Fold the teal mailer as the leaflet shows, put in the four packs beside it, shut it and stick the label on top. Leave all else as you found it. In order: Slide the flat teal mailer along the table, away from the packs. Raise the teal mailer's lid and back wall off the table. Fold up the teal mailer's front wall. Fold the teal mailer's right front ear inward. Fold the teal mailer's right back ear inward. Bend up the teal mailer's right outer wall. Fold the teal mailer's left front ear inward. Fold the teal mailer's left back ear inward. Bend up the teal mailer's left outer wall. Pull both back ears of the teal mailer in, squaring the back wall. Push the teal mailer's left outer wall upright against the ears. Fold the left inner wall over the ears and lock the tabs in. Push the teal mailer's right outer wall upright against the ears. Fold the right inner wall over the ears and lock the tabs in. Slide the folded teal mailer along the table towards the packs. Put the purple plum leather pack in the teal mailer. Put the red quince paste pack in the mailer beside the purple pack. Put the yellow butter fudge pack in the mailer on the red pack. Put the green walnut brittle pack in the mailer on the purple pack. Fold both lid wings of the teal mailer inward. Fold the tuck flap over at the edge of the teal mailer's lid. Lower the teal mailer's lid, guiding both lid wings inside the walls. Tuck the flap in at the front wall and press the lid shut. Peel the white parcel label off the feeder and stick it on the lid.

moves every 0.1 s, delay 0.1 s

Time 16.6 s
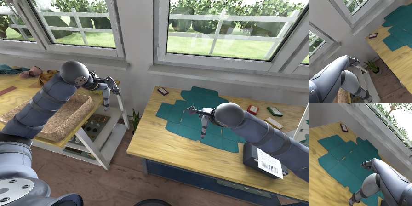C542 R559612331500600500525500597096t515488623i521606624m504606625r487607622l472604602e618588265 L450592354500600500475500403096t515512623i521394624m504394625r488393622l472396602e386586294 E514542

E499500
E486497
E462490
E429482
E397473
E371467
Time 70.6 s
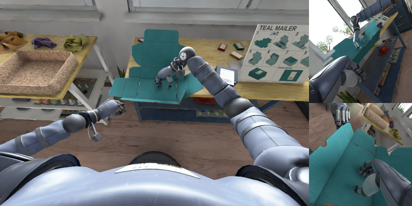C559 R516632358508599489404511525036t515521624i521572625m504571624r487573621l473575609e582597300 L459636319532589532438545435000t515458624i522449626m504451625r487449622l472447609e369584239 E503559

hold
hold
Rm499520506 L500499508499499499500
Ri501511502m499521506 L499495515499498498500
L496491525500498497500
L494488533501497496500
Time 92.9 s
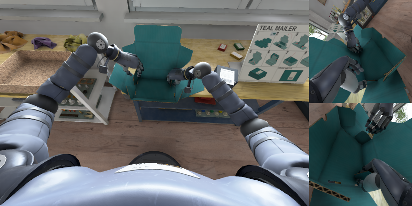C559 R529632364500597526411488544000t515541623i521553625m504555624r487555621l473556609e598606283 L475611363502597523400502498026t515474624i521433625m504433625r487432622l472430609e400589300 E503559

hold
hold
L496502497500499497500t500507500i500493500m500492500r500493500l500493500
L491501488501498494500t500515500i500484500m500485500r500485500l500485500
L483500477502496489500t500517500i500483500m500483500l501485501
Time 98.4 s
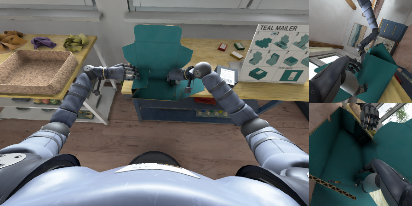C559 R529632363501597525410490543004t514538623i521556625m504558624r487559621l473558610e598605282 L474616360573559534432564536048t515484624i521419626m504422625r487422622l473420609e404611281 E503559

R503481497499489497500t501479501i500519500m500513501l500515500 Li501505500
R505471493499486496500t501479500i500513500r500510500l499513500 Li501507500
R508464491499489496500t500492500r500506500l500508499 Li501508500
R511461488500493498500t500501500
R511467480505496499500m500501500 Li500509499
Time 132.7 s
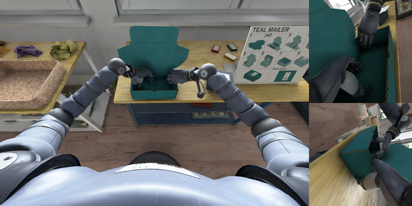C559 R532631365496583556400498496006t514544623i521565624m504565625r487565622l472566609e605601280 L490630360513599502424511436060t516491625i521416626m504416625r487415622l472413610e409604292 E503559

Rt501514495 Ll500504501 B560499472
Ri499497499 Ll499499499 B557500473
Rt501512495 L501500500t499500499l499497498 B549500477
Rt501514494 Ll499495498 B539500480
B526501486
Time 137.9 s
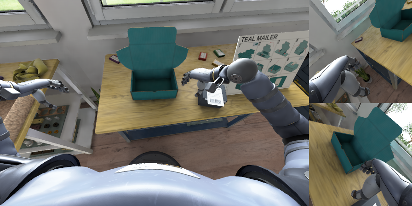C559 R546607332492600503445493583068t515505624i521588625m504589625r487589621l473590609e621593265 L396605318514599501481504402070t515496625i521411626m504411625r487410622l473410609e390612238 E503559

R511498487494518505500
R508499490495514504500
R506499493497509502500
R503500496498505501500 L501500500
hold
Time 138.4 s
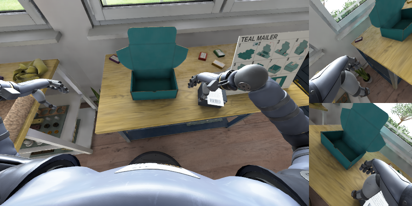C559 R549606327486599499465496594068t515505624i521588625m504589625r487589621l473590609e624593260 L396605318514599501481504402070t515496625i521411626m504411625r487410622l473410609e390612238 E503559

R500500500
hold
B500500499
B500500491
B500500477
B500500460
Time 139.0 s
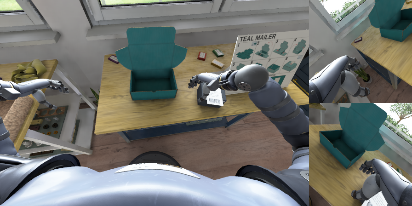C559 R550606327486599498465497594068t515505624i521588625m504589625r487589621l473590609e624593262 L396605318514599501481504402070t515496625i521411626m504411625r487410622l473410609e390612237 E503559

L501499501 B500500447
R502500499 B500500437
L501500501 B500500431
L501500500 B500500430
R500500500 B500500433
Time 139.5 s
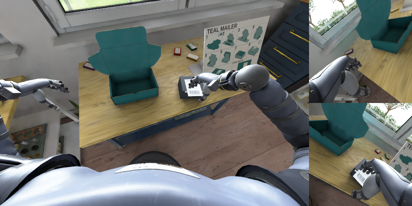C559 R550606327486599498465497594068t515505624i521588625m504589625r487589621l473590609e624592260 L396605319514599501480504402070t515496625i521411626m504411625r487410622l473410609e390612238 E503559

B500500440
B500500451
B500500465
R499500500 L499500499 B500500481
hold
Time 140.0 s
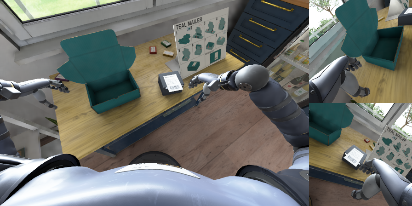C559 R550606327486599498465497594068t515505624i521588625m504589625r487589621l473590609e624593260 L396605319514599501480503402070t515496625i521411626m504411625r487410622l473410609e389612238 E503559

R498500501 L498500499
hold
hold
hold
E503500
E519494
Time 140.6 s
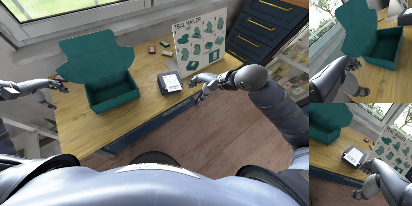C559 R549607327486599498465497594068t515505624i521588625m504589625r487589621l473590609e624593261 L396605318514599501481504402070t515496625i521411626m504411625r487410622l473410609e390612238 E503559

E549484
E581474
E602467
E603467
E584473
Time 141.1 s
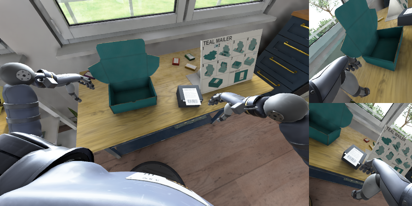C553 R578609304486599503499497600068t515505624i521588625m504589625r487589621l473590609e626595217 L431607347514599496449504414070t515496625i521411626m504411625r487410622l473410609e398614273 E523552

hold
hold
hold
hold
hold
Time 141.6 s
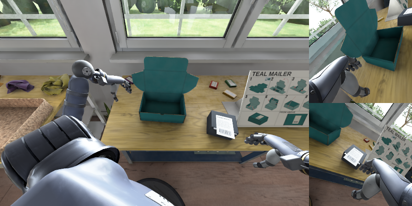C548 R593610284487599506522497598068t515505624i521588625m504589625r487589621l473590609e620596188 L459608359512599493431504428070t515496625i521411626m504411625r487410622l473410609e410615295 E536548

hold
hold
L498502506i500499500m500499500
L497506514501500501500
L494511527501499502500
L491515539502499503500
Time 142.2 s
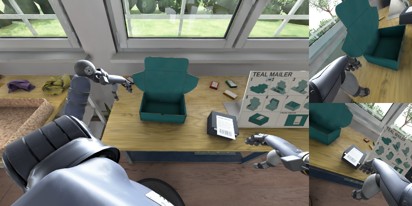C548 R593610284487599506522497598068t515505624i521588625m504589625r487589621l473590609e620596188 L458611366511599494431503428071t515496625i521410626m504410625r487410622l473410609e410614297 E536548

L491516547503500503500
L492516551503499503500
L494514554502499503500
L496511555502499502500
L498510556502499502500
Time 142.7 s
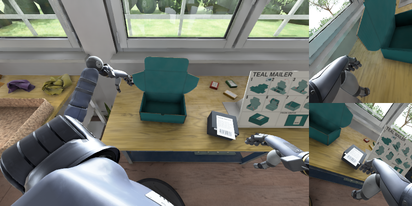C548 R593610284487599506522497598068t515505624i521588625m504589625r487589621l473590609e620596187 L454619393506600497431502427071t515496625i521410626m504410625r487410622l473410609e412606312 E536548

L499510556503499502500
L499509556503499502500
L501509555503499503500
L503508553504499504500
L504507547504499504500
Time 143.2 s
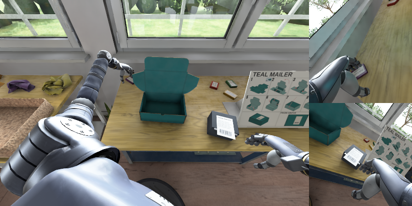C548 R593610284487599506522497598068t515505624i521588625m504589625r487589621l473590609e620596187 L454625423501600500432501426071t515496625i521410626m504410625r487410622l473410609e426595331 E536548

L504505534
L504503521502500502500
L502501510
hold
hold
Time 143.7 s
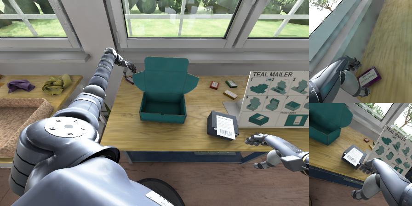C548 R593610284487599506522497598068t515505624i521588625m504589625r487589621l473590609e620596187 L455626433498600503433501426071t515496625i521410626m504410625r487410622l473410609e434588338 E536548

L500499500
L500500500t500497500i500504500m500504500r500504500l500503500
L500505500t500496500m500505500r500505500l500504500
L500512500i500504500m500505500l499503500
L500519500t500496500i500505500m500505500r500505500l499499499
L500523500t500496500m500505500r500505500l499497498
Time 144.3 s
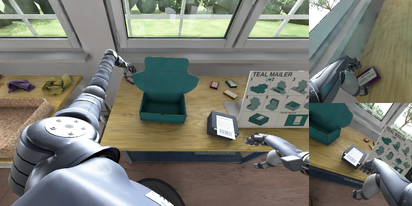C548 R593610284487599506522497598068t515505624i521588625m504589625r487589621l473590609e620596188 L455630433498600503433501426063t515493625i521414626m504415625r487414622l474417611e435589338 E536548

L500518500i500505500m500505500r500505500l499497498
L500511500t500496500i500505500m500505500r500505500l499492498
Lt500496500i500505500m500505500r500505500
Lt500496500i500505500m500505500r500505500
L500500500t500496500i500505500m500505500r500505500
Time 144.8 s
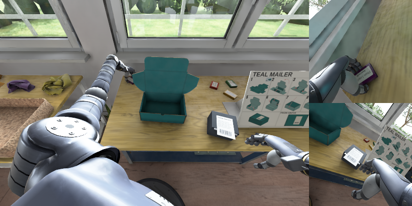C548 R593610284487599506522497598068t515505624i521588625m504589625r487589621l473590609e620596187 L455636433498600503433501426050t515487625i521422626m504422625r487422622l473411609e436591338 E536548

Lt500501500i500505500m499500500r500505500
Lt500498500i500501500m500500499
Lt500493499i500502499m500501499r500501500
Lt500490499
L500499500i500503499
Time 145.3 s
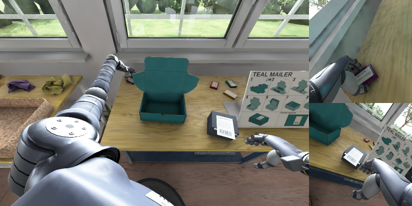C548 R593610284487599506522497598068t515505624i521588625m504589625r487589621l473590609e620596187 L455637433498600503433501426048t515487624i521424625m504424625r487425622l473409609e436591338 E536548

L500495500m500502500
L500489500
L500480500
L500475499
L500478500
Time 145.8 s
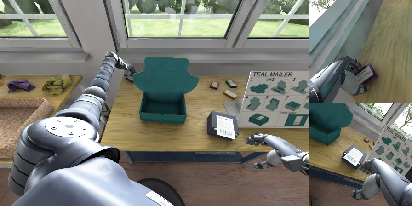C548 R593610284487599506522497598068t515505624i521588625m504589625r487589621l473590609e620596187 L455631433498600503433501426047t515486624i521424625m504424625r487425622l473409609e435590338 E536548

L500485500
L500492500
hold
hold
hold
L500497487500497501500
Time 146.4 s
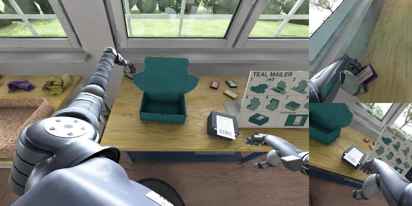C548 R593610284487599506522497598068t515505624i521588625m504589625r487589621l473590609e620596187 L455625433498600503433501426047t515486624i521424625m504424625r487425622l473409609e434588338 E536548

L500494473500495502500
L499491459500493503500
L500488450499491503500e467523467
L501487445499491503500e470519467
L500487445499490504500e473514469
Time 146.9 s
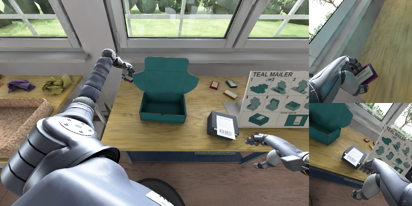C548 R593610284487599506522497598068t515505624i521588625m504589625r487589621l473590609e620596188 L455622417494600503441498420047t515486624i521424625m504424625r487425622l473409609e422598327 E536548

L500487445498490504500e478510472
L500488445498490504500
L500488445498490504500
L500487445498490504500
L503487446497490504500
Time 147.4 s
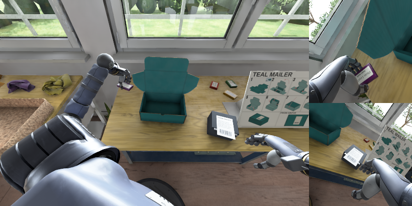C548 R593610284487599506522497598068t515505624i521588625m504589625r487589621l473590609e620596187 L455614385485599500458493409047t515486624i521424625m504424625r487425622l473409609e409605309 E536548

L508488448495490503500t499493499r501502499e487492494
L519488453492491502500e482473509
L529488457489491501500e484458524
L537491466491491499500e490450531
L542495475495492497500r500501500e497451533
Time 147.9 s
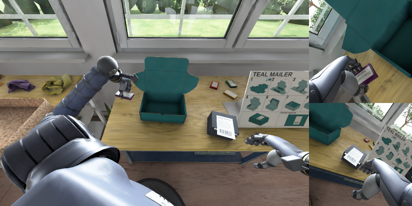C548 R593610284487599506522497598068t515505624i521588625m504589625r487589621l473590609e620596188 L464608359483597486475482405047t515486624i521424625m504424625r488425621l473409609e402591314 E536548

L545501487500492496500e516476533
L549506498506493495500e531502530
L554507505510494494500e540512528
L554508505511494494500e543512526
L547513503510495495500e539514518
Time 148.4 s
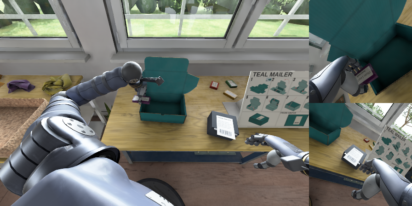C548 R593610284487599506522497598068t515505624i521588625m504589625r487589621l473590609e620596187 L491610355492599492486491401047t515486624i521424625m504424625r488425622l473409609e418589330 E536548

L536520502508497496500
L521530502504498498500
L507539500501499499500
L500541500
L498538500
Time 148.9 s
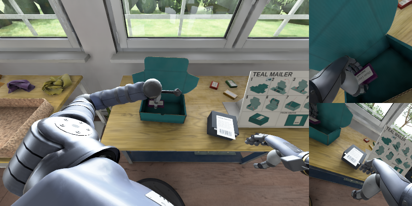C548 R593610284487599506522497598068t515505624i521588625m504589625r487589621l473590609e620596187 L504625356496600501491501400047t515486624i521424625m504424625r488425622l473409609e424597329 E536548

L499528500
L500517500t500494500i500503500
Lt500497500i500501500m500501500r500501500
Lt500501500i500499500m500499500r500499500
Lt500502500i500498500m500498500r500498500l500498499
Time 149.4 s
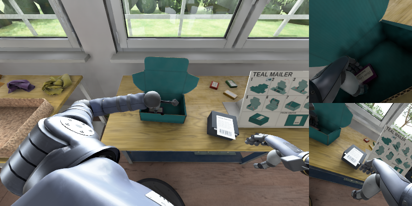C548 R593610284487599506522497598068t515505624i521588625m504589625r487589621l473590609e620596187 L504636356497600501491501400048t515487624i521424625m504424625r488424622l473409609e423599326 E536548

Lt500503500i500497500m500496500r500496500l500497499
Lt500504500i500496500m500496500r500495500l500495498
Lt500505500i500493500m500492500r500491500l499494498
Lt500503500i500494500l500498499
Li500495500l500501501
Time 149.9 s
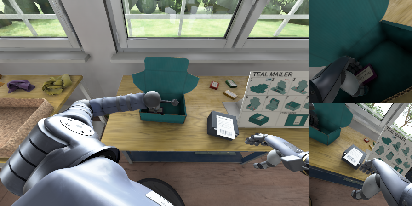C548 R593610284487599506522497598068t515505624i521588625m504589625r487589621l473590609e620596188 L504635356497600501491501400060t515492624i521417625m504417625r488417622l472405607e423599326 E536548

L500499499l500504502
L500491499l500505502
L500481499
L500466498l500503501e504489510
L500456497500501500500t500503500i500497500m500497500r500496500l500499500e507486513
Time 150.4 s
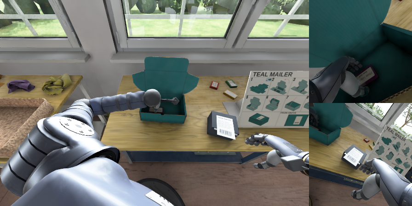C548 R593610284487599506522497598068t515505624i521588625m504589625r487589621l473590609e620596187 L504630356497600501490501400063t515493624i521414625m504414625r488414622l473410609e424597329 E536548

L503460493499506499500t500505500i500495500m500495500r500495500l500497499e504487511
L506472489499511498500t500504500
L507482486499515497500
L508490484498518497500
L510493483498519497500
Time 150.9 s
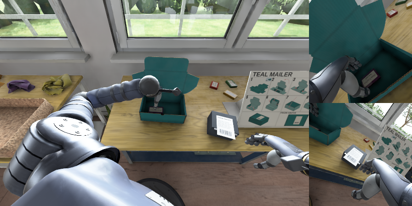C548 R593610284487599506522497598068t515505624i521588625m504589625r487589621l473590609e620596187 L506614352500600501476501403072t515497624i521409625m504410625r488409622l473408608e424592332 E536548

L510493483498519496500
L510493483498519496500
L510493483498519496500
L510493484499519496500
L510494484499519496500
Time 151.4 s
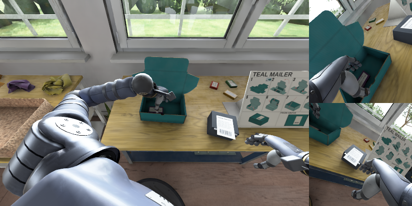C548 R593610284487599506522497598068t515505624i521588625m504589625r487589621l473590609e620596188 L512610341506600496441500420072t515497624i521409625m504409625r488409622l473407608e418589330 E536548

L510493483498519496500
L509493484498518496500
L508494488499514497500
L505497492499510498500
L503498495
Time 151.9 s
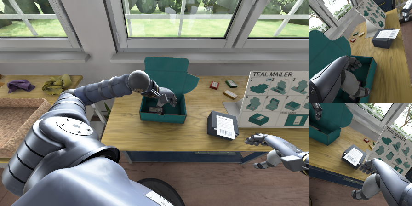C548 R593610284487599506522497598068t515505624i521588625m504589625r487589621l473590609e620596188 L517607334510599492420503440072t515497624i521409625m504409625r488409622l473407608e416587330 E536548

hold
hold
hold
R500498500 L500498500
R500492500e500492500 L500492500e498490500
R500484500e500484500 L500485500e498482499
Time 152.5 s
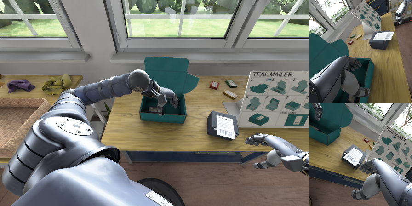C548 R593610284487599506522497598068t515505624i521588625m504589625r487589621l473590609e620596188 L517606333510599491418503443072t515497624i521409625m504409625r488409622l473407608e416587330 E536548

R500481500e500480499 L500481500e498479499
R499484500e500484499 L499484500e499484499
R500491500e500491499 L500491501e499491499
R500498500
L500500500
